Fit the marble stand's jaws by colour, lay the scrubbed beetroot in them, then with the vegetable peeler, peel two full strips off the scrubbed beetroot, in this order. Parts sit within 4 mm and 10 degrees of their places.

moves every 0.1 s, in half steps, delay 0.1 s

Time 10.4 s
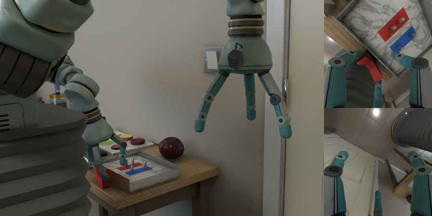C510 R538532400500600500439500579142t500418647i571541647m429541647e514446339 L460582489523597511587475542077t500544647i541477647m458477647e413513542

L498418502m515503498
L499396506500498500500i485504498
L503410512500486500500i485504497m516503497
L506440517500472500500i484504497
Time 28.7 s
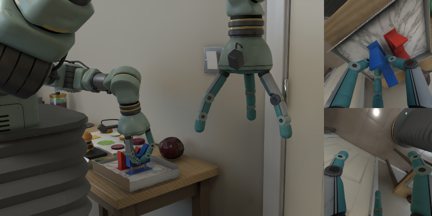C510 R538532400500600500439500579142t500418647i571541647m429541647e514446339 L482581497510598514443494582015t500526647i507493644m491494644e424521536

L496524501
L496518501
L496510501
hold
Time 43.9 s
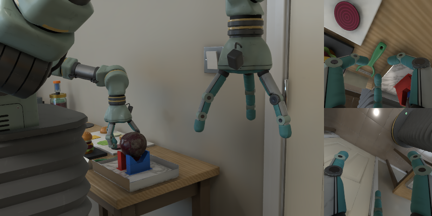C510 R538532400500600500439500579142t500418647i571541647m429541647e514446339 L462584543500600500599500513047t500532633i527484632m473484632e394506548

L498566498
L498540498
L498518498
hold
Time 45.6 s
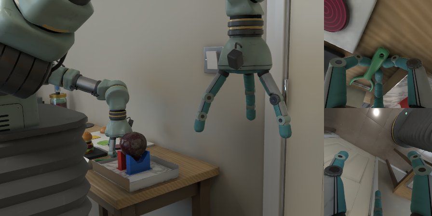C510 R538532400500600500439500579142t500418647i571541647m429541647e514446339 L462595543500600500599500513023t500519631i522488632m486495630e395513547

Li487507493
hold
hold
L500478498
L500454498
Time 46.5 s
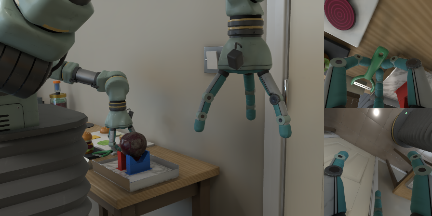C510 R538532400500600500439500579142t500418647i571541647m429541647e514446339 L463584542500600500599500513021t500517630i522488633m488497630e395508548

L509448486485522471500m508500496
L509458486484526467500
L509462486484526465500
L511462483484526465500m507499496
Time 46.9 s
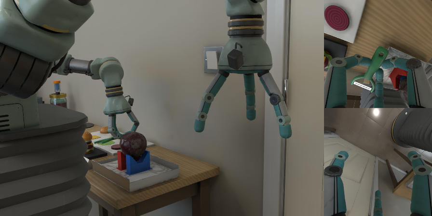C510 R538532400500600500439500579142t500418647i571541647m429541647e514446339 L466573539514599492599486502021t500517630i522488633m488497630e387505549

L513462483483526463500t500497499
L516462480484526465500
L516464480484526465500
L518464480484526465500
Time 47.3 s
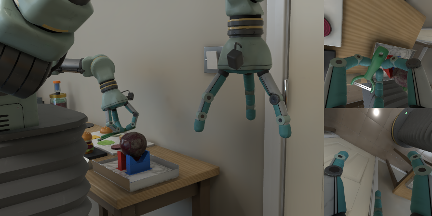C510 R538532400500600500439500579142t500418647i571541647m429541647e514446339 L468567536532592479593465489021t500517630i522488633m488497630e379507549

L518466480484526465500
L518466480484526465500i487507493m507499497
L518464480484526465500
L519462477483526463500i488507493
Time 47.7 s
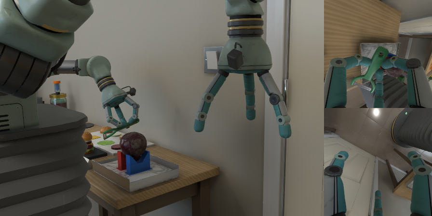C510 R538532400500600500439500579142t500418647i571541647m429541647e514446339 L472561532546582465581446480021t500517630i522488633m487497630e375510548

L521462475483528463500
L523462474484526465500e510520498
L523462476484526465500
L521462477484526465500
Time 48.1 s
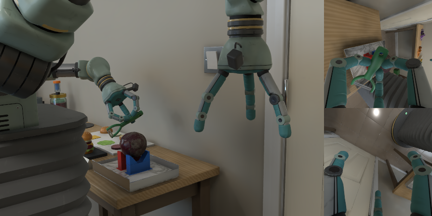C510 R538532400500600500439500579142t500418647i571541647m429541647e514446339 L476555528555566449564428475021t500517630i522488633m487497630e374513548

L520466479483526463500
L519470477484526465500
L518474480484526465500t500498499m507498497
L516476482484526465500
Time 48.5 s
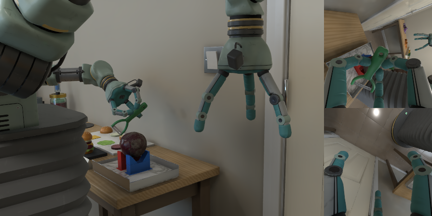C510 R538532400500600500439500579142t500418647i571541647m429541647e514446339 L480549524558549435544414474021t500517630i522488633m487497630e377518547

L516480482484526465500
L518482480484524467500
L515490482488520472500
L510500488491516479500
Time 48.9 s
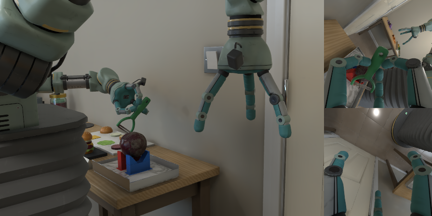C510 R538532400500600500439500579142t500418647i571541647m429541647e514446339 L483545521555530422521405478021t500517630i522488633m488497630e383524546

hold
hold
L500498498500500498500
hold
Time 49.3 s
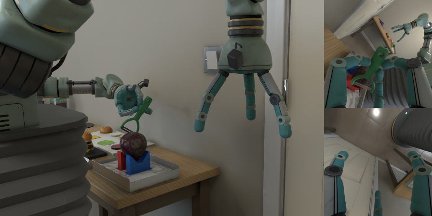C510 R538532400500600500439500579142t500418647i571541647m429541647e514446339 L485545519552522417511402481021t500517630i522488633m488497630e387527545

hold
L500506484506496501500
L503512469510490500500
L505518460512492499500
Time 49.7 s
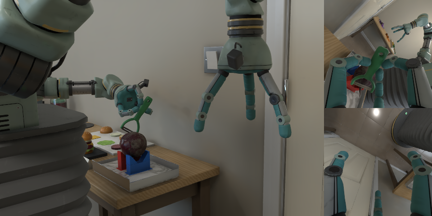C510 R538532400500600500439500579142t500418647i571541647m429541647e514446339 L485545519552522418511402481021t500517630i522488633m488497630e387528544

L508516461508496500500
L508512470507500503500
L511506475505502505500
L516496478508506506500m506497498
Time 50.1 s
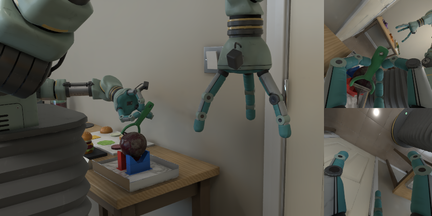C510 R538532400500600500439500579142t500418647i571541647m429541647e514446339 L486549512555528421512404475021t500517631i522488633m488497629e385529544

L523488476510508508500
L529484475512510510500m506496499
L531484473515512511500
L529490465518516516500i488506493m505496500
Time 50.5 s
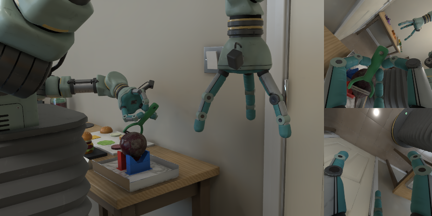C510 R538532400500600500439500579142t500418647i571541647m429541647e514446339 L490548509550534420515406470021t500517631i523488633m488497629e390526545

L526498461525520519500
L524504460528522523500
L519508459530524524500
L518512459530524524500
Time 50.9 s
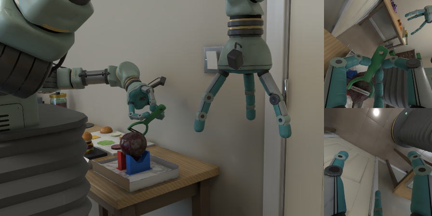C510 R538532400500600500439500579142t500418647i571541647m429541647e514446339 L495548502535551421521414454021t500517631i523488633m488497629e405518544

L516514460530524524500
L514516460530524524500
L510518463530522524500m504495501
L506520464530522524500
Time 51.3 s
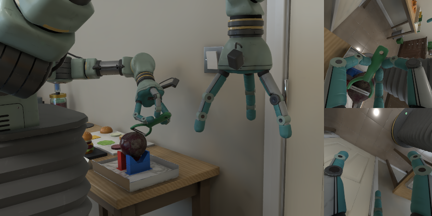C510 R538532400500600500439500579142t500418647i571541647m429541647e514446339 L497551497518566427525425438021t500517631i523488633m488497629e416512542

L504524464530522522500
L502524465530524522500i488505493m503496501
L502526465530524524500
L499528467530524524500m503495501
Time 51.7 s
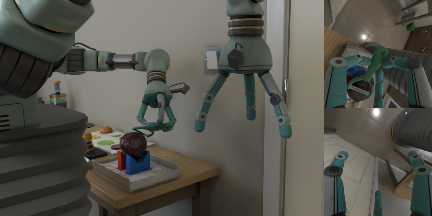C510 R538532400500600500439500579142t500418647i571541647m429541647e514446339 L498556491498579439524441423021t500517631i523488633m488497629e428505536

L497530468530524524500
L493532469530524522500
L491532471530524522500
L490534474530524524500
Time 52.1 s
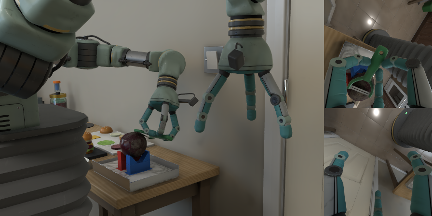C510 R538532400500600500439500579142t500418647i571541647m429541647e514446339 L497561486478587456519460410021t500517631i523488633m488496629e441500527

L488534474530524524500
L486536474530524524500
L484538475530524522500
L481538478530524522500
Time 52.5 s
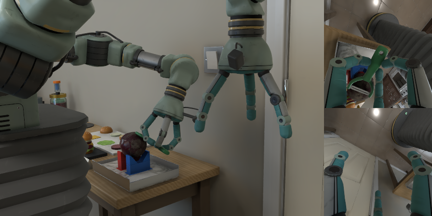C510 R538532400500600500439500579142t500418647i571541647m429541647e514446339 L495569482459589479509481402021t500517631i523488633m488496629e455497512

L481536480528522523500t500498497m502495502
L488528482523518519500
L500514482517512513500
L514496480t500497497i487506492m503496501
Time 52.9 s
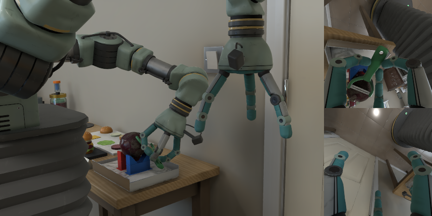C510 R538532400500600500439500579142t500418647i571541647m429541647e514446339 L492575479446584499497497400021t500517631i522488633m488496629e462499500

L524482480502500500500i486507492m504496501
L524472488494496493500t500497498m506497499
L520466498491492488500t500497499i488508494m508501495
L518456508485488481500
